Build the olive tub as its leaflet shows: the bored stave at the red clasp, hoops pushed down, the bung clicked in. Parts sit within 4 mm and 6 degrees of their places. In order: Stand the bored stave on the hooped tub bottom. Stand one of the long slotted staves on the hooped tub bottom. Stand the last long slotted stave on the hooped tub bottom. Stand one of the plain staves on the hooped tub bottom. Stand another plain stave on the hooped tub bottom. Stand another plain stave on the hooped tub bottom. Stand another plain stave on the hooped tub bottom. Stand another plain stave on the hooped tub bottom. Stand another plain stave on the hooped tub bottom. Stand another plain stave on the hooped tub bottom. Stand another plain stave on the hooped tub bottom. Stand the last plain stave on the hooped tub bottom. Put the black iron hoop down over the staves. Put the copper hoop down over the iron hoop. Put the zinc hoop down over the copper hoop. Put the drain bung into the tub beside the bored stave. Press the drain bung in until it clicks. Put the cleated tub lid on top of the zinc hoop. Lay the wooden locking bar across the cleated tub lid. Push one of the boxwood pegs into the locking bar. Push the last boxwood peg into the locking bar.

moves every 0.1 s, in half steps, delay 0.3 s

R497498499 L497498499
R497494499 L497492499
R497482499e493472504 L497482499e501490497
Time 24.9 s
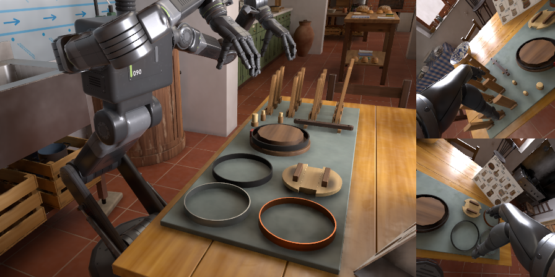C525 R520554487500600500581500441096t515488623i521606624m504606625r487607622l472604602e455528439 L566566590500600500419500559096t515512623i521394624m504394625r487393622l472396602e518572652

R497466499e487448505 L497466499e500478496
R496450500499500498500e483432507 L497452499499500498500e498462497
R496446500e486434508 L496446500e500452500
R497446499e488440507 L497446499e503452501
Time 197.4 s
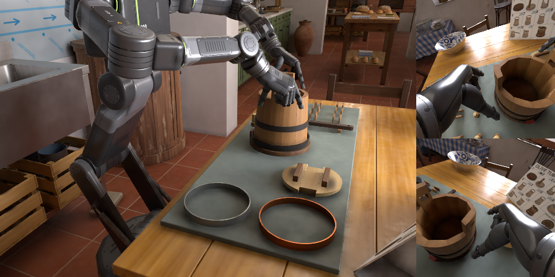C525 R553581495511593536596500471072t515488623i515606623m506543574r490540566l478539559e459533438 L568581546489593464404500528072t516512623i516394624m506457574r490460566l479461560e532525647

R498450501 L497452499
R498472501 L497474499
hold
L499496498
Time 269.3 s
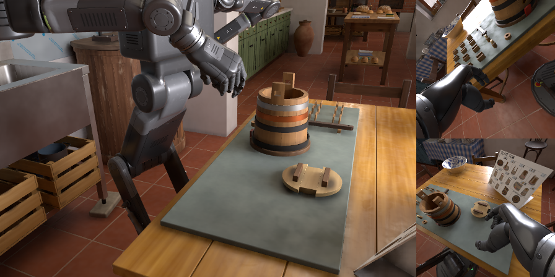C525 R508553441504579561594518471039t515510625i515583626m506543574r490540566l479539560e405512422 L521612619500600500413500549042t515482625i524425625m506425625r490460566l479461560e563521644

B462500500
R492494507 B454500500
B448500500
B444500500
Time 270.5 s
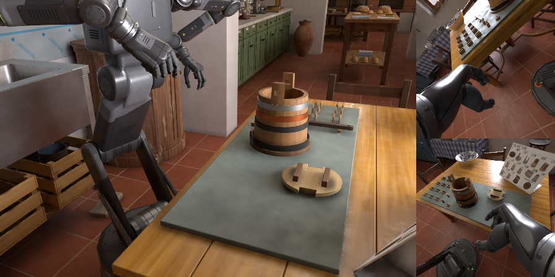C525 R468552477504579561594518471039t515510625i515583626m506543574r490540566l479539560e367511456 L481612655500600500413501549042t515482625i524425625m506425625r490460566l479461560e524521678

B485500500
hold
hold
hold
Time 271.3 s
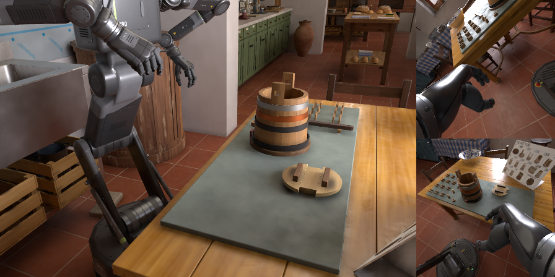C525 R458553486503579561594518471039t515510625i515583626m506543574r490540566l479539560e355512467 L471612664500600500413500549042t515482625i524425625m506425625r490460566l479461560e512521689

L504516459503524501500
L506522449504532503500
L506526444504538503500e498494501
L506528444503540501500e496494505
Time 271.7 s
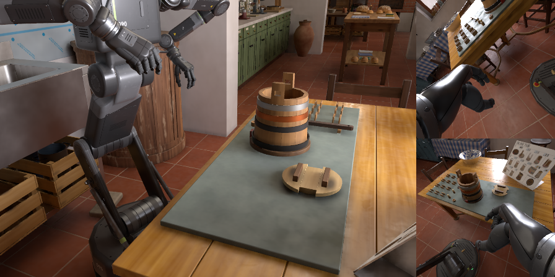C525 R457552486504579561594518471039t515510625i515583626m506543574r490540566l479539560e355511467 L471613661501600500417500555042t515482625i524425625m506425625r490460566l479461560e512521689

L504528445501540502500e498500501
L506526444504538503500
L508526441503538501500
L506526442502538503500
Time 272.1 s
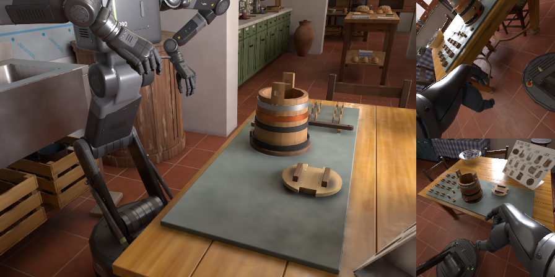C525 R458552486504579561594518471039t515510625i515583626m506543574r490540566l479539560e355512467 L472619650500600503434498575042t515482625i524425625m506425625r490460566l479461560e512521689

L505526442502540503500
L505524442503540501500
L506524444503540501500
L506524444501538502500
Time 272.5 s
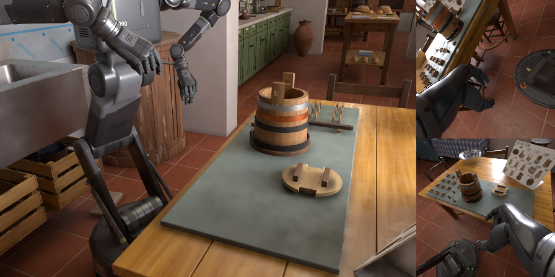C525 R458552486504579561594518471039t515510625i515583626m506543574r490540566l479539560e355511467 L473625638499600505457495590042t515482625i524425625m506425625r490460566l479461560e513523688

L504524445501538502500
L504524445501538502500
R502500499 L505524447501540502500
L504524450501540502500
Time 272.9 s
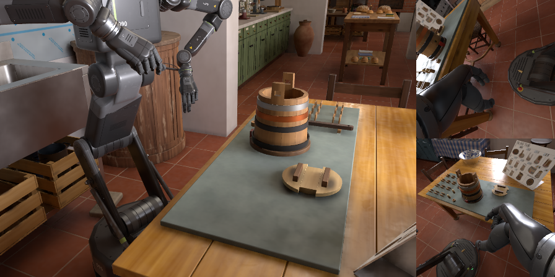C525 R458552486504579561594518471039t515510625i515583626m506543574r490540566l479539560e355511467 L474631627500600507485493599042t515482625i524425625m506425625r490460566l479461560e515527685

L504524450500540500500
L505524451498538501500e529528449
L504524454498538501500
L505526456498540501500
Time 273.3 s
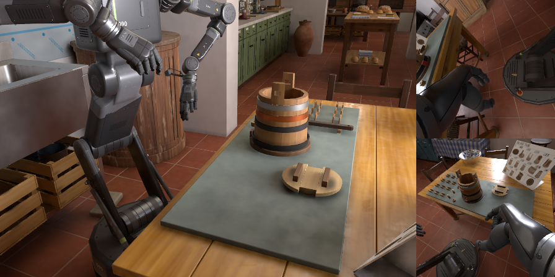C525 R458553486504579561594518471039t515510625i515583626m506543574r490540566l479539560e355511467 L475636616501600508514492599042t515482625i524425625m506425625r490460566l479461560e518533679

L503526457498540501500
L505526456497538502500
L507524459497538504500
L508524461497538504500
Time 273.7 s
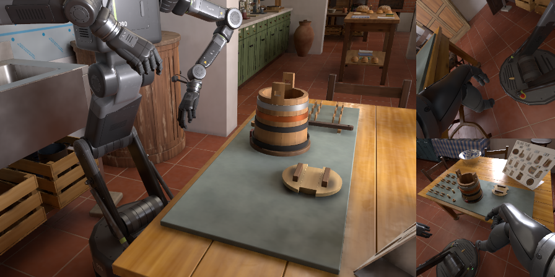C525 R458553486504579561594518471039t515510625i515583626m506543574r490540566l479539560e355511467 L476642606503600506541494591042t515482625i524425625m506425625r490460566l479461560e525539668

L509524463496538505500
L508524466496536505500
L508518473497528504500
L507512480498520501500
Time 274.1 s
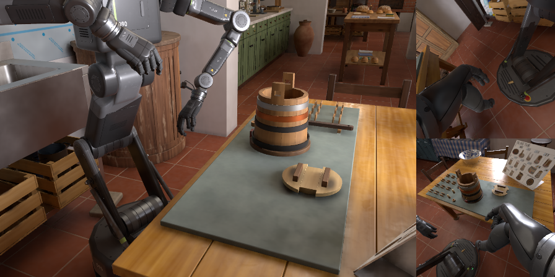C525 R458553486503579561594518471039t515510625i515583626m506543574r490540566l479539560e355511467 L477647598502600502564497577042t515482625i524425625m506425625r490460566l479461560e532541650

L504506491498510501500
hold
hold
L498498501500500500500
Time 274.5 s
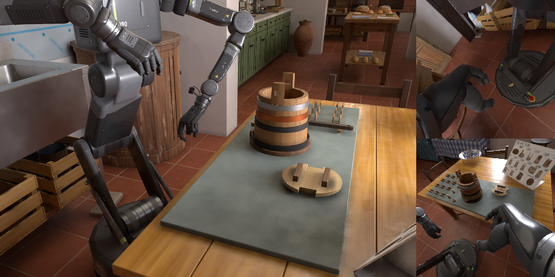C525 R458553486503579561594518471039t515510625i515583626m506543574r490540566l479539560e355511467 L478651593500600500577500564042t515482625i524425625m506425625r490460566l479461560e535541635

hold
R500502500 L500504500
R500510500e500522500 L500510500e501512497
R500520500e500538500 L500520500e502520499
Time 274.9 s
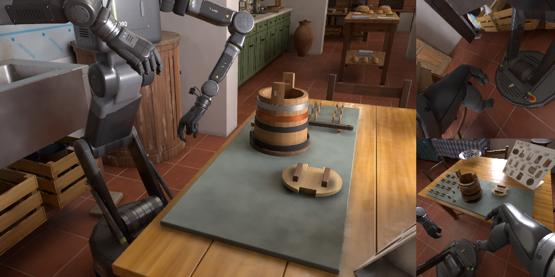C525 R458553486504579561594518471039t515510625i515583626m506543574r490540566l479539560e355511467 L478651592500600500578500563042t515482625i524425625m506425625r490460566l479461560e535541634

R499528503e500546500 L499528503e502530499
R501532502e502548499 L501534502e503536501
R501542502e502556499 L501542502e503544501
R501550502e502562499 L500548500e501552502
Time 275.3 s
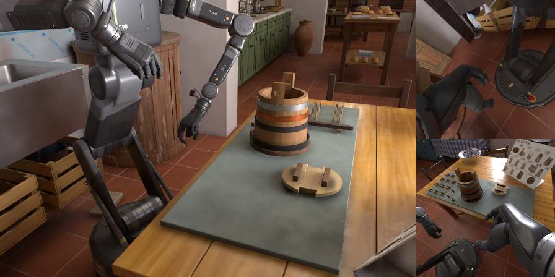C525 R458556486504579561594518471039t515510625i515583626m506543574r490540566l479539560e355515467 L478654592500600500578500563042t515482625i524425625m506425625r490460566l479461560e535544634

R501556502e502562499 L498556501e498556501
R500550500e500554500 L498550501e500552500
R500548500e501552497 L500546500e502548499
R500540500e501550497 L501540502e504544500
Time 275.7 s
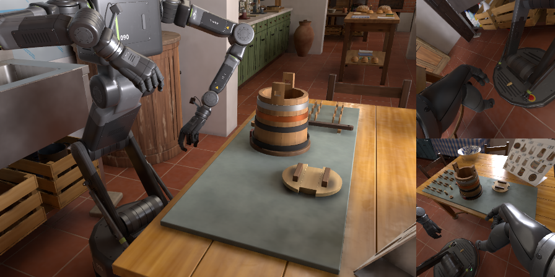C525 R458566486503579561594518471039t515510625i515583626m506543574r490540566l479539560e355527467 L478664592500600500578500563042t515482625i524425625m506425625r490460566l479461560e536553634

R501540502501500502500e501548497 L501540502e505544502
R501542502e503548496 L499542503501500502500e505546502
R501546502e501552497 L500546500e504550500
R502542499e501550497 L500542500e504546500
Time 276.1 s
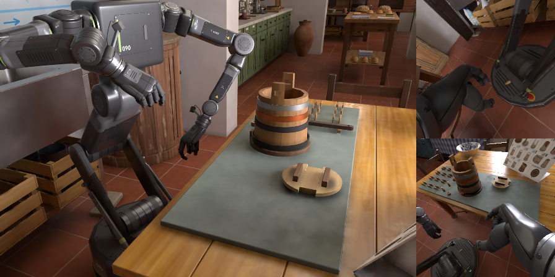C525 R458575486504579561594518471039t515510625i515583626m506543574r490540566l479539560e355538467 L478673592500600500578500563042t515482625i524425625m506425625r490460566l479461560e536563634

R502540499e501546497 L500540500e505544502
R500540500e501546497 L499538503e505544502
R500540500e500546496 L501538502e507544501
R500540500e500548496 L500540500e507546501
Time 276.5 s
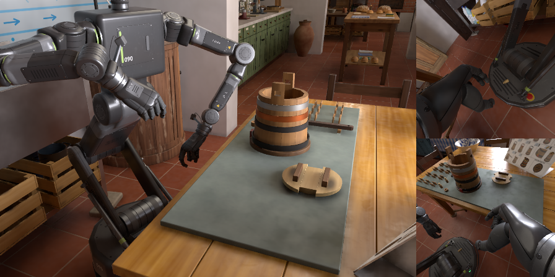C525 R458585486503579561594519471039t515510625i515583626m506543574r490540566l479539560e356548466 L478683592499600500578501563042t515482625i524425625m506425625r490460566l479461560e537573634

R501538502e500546496 L500540500e507548501
R501540502e502546495 L498540501e508546502
R501542502e502548495 L498542501e508550502
R500542500e502548495 L500542500e508550502
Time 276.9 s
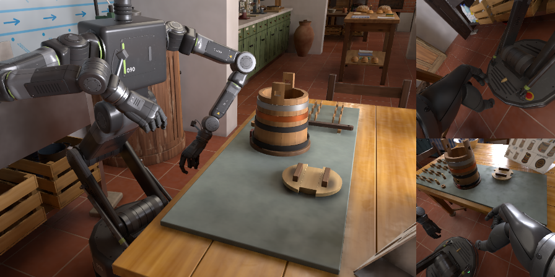C525 R458593485503579561594519471039t515510625i515583626m506543574r490540566l479539560e356558465 L478691592499600500578501563042t515482625i524425625m506425625r490460566l479461560e538582634

R500544500e500548496 L501542502e508550502
R500542500e502546495 L501540502e510548501
R501542502e502548495 L500540500e510550501
R501540502e502548495 L500542500e508552502
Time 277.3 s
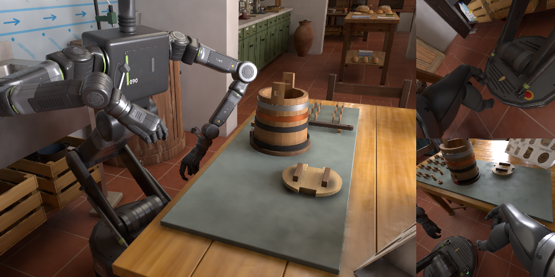C525 R458601486503579561594519471039t515510625i515583626m506543574r490540566l479539560e356568464 L478699593499600500578501563042t515482625i524425625m506425625r490460566l479461560e540592634

R498540501e502546495 L498542501e509552504
R500542500e502546495 L499544503e509554504
R501544502e502548495 L500544500e509554504
R501540502e500544496 L502542499e510552506
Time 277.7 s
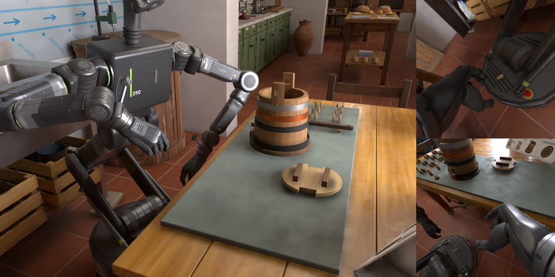C525 R458612486503579561594519471039t515510625i515583626m506543574r490540566l479539560e356578463 L478709593499600500578501563042t515482625i524425625m506425625r490460566l479461560e542603635

R498540501e500544496 L500540500e510554506
R498540501e500546496 L500542500e511554508
R499538503e500544496 L502540499e509554509
R499534503e500542496 L500536500e510552510
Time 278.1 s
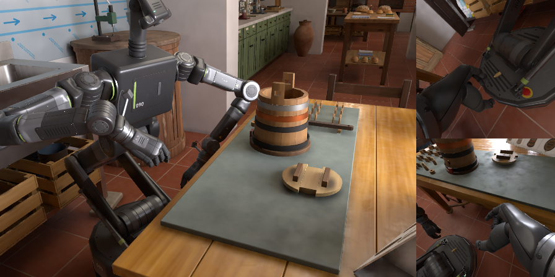C525 R458621486503579561594519471039t515510625i515583626m506543574r490540566l479539560e356587462 L478719593499600500578501563042t515482625i524425625m506425625r490460566l479461560e544614636

R499526503e500540496 L500528500e511546512
R508514502e507506496 L504500500
R508542498 L503504501500500500500
hold
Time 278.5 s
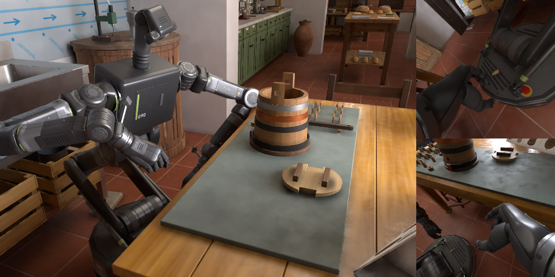C525 R457623486505580560594516471039t515510625i515583626m506543574r490540566l479539560e355594462 L478724592499600500578500563042t515482625i524425625m506425625r490460566l479461560e546623637

hold
hold
B500500503
B500500516
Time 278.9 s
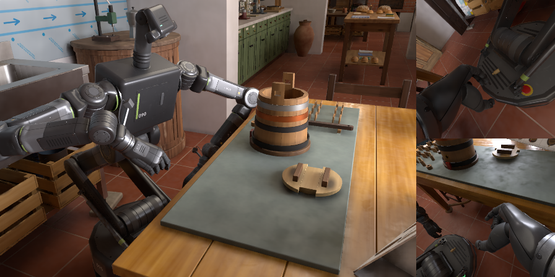C525 R458626486503579561594519471039t515510625i515583626m506543574r490540566l479539560e356594461 L479724592500600500578500563042t515482625i524425625m506425625r490460566l479461560e546623637

B500500534
B500500549
B500500552
B500500545
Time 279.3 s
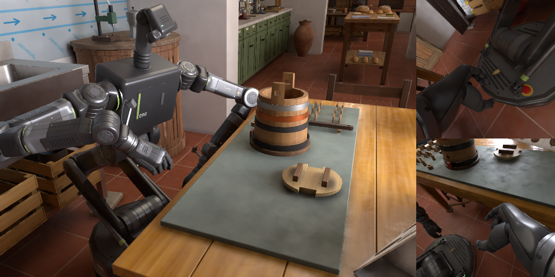C525 R460627486502579562594519473039t515510625i515583626m506543574r490540566l479539560e358594460 L479724593499600500577500564042t515482625i524425625m506425625r490460566l479461560e545623639

B500500527
hold
hold
hold
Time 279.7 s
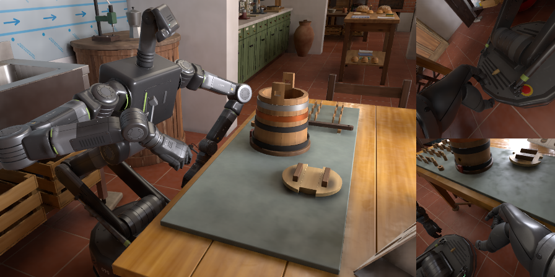C525 R473626493493579561597519486039t515510625i515583626m506543574r490540566l479539560e376594453 L477724601499600500567500574042t515482625i524425625m506425625r490460566l479461560e537623655

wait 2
Lt500501500i500497500m500499500
Lt500514501i500482499m500490500r500501505l500500501
Lt499533497i499466494m499474498r498491529l501500515
Lt500545488i497458487m498457490r495457547l497479541
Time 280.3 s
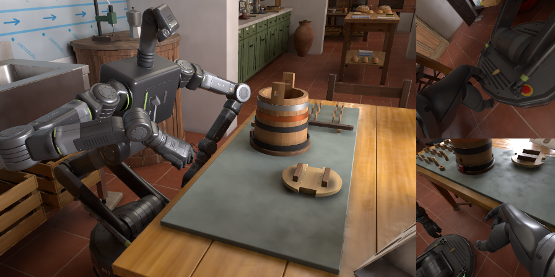C525 R475626494492579561597519488039t515510625i515583626m506543574r490540566l479539560e378594452 L477725602499600500566500575042t515482625i524425625m506425625r490460566l479461560e535623657

Lt499540482i497464484m498460486r494419536l491440540
Lt500525483i498477486r495418510l489416509
Lt500511490m499485490r502448492l491435487
Li500496497r503481491l499471483
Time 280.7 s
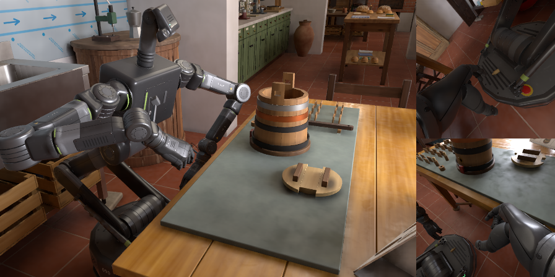C525 R475627494492579561597519488039t515510625i515583626m506543574r490540566l479539560e378594452 L477725602499600500566500575096t514511623i523393620m506400623r489452595l479461577e536623657

Lt501501499r503494496l501491491
L493502495t501496505i500504505m500504504r501504504l504503503
L481512486m500504505r501504504
L466526471t500496504i500505505m500504504r500505504
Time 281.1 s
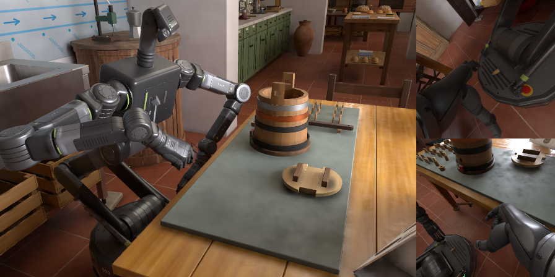C525 R475627494492579561597519488039t515510625i515583626m506543574r490540566l479539560e378594452 L477725602499600500566500575096t514536607i521371607m504373610r485373607l468381590e536623657

L451538457t500495503i500506504m500505504r500504503
L439546447499502498500
L437552444
L433554441t499500500i500502501m500500499r500501501
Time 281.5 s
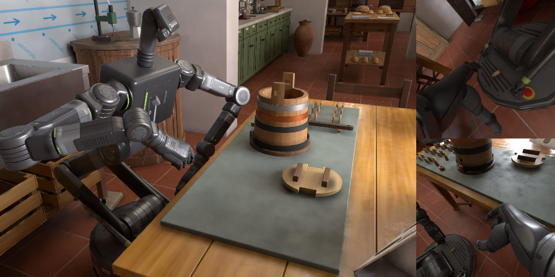C525 R475627494492579561597519488039t515510625i515583626m506543574r490540566l479539560e378594452 L474727599499600500566500575096t515532611i521374612m504374612r488375609l472383592e534628655

L433552441498502501500t500498501i500503502m500501500
L439554447t500499501i500500501m500500501
L448562456499502498500i500501501m500501501
L464562472t500495503i500503501m500503501
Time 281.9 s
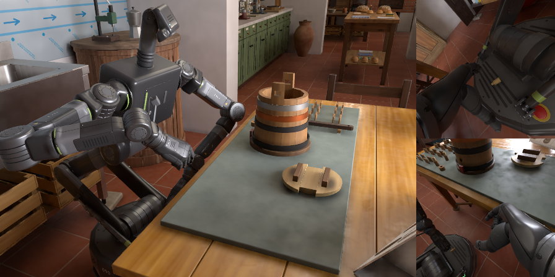C525 R475627494492579561597519488039t515510625i515583626m506543574r490540566l479539560e378594452 L461738587500600501567500574096t515529613i521379614m504378615r488378612l472383593e527644643

R499496503 L486552487t500501499i500500499m500501500
L497536499t500501499m500499500
L499518503
L500502500498500501500m500499500
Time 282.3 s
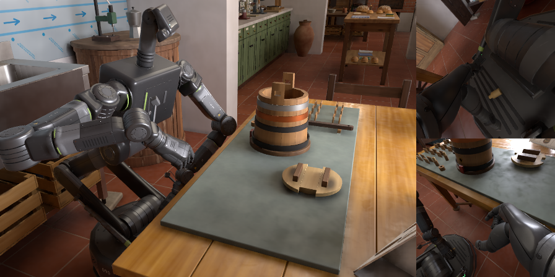C525 R475627493492579561597519488039t515510625i515583626m506543574r490540566l479539560e378594452 L450751578500600500568499573096t515526615i521381616m504379616r488378612l472383593e516656633

Li500499500
L501498502
hold
hold
